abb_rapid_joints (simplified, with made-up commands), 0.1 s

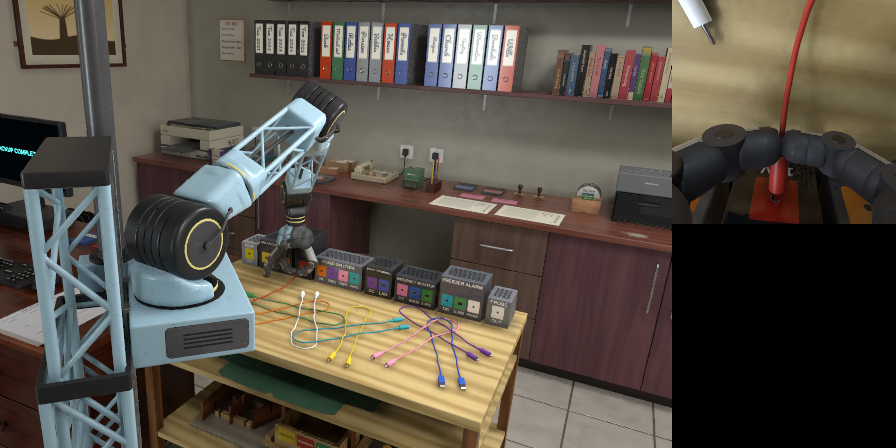R joints -37 65 33 82 -46 45 -49, 477 660 834, 4 2 -100, -74 68 -1, 0, tips 0 -13 158, 30 95 176, 0 8 160, -30 95 176. Torso joints 584. Base. Camera -9 -986 1565, 33 89 -31, 94 -34 4
MoveAbsJ [-37.5,64.6,33.5,82.4,-46.2,45.3,-49.1], v10, fine, tool0;
g_MoveTo 0.0;
Set_thumb [0.0,-12.9,157.8];
Set_index [30.3,95.0,175.6];
Set_middle [0.0,7.7,160.1];
Set_ring [-30.3,95.0,175.6];
Set_torso [584.1];
Set_base [0.0,0.0,0.0];

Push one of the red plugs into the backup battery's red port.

MoveAbsJ [-36.4,64.3,34.5,82.5,-45.7,44.4,-50.0], v50, fine, tool0;
g_MoveTo 0.3;
Set_thumb [0.0,-1.4,150.8];
Set_index [30.3,95.0,176.6];
Set_middle [0.0,-10.8,148.1];
Set_ring [-30.3,94.9,176.7];
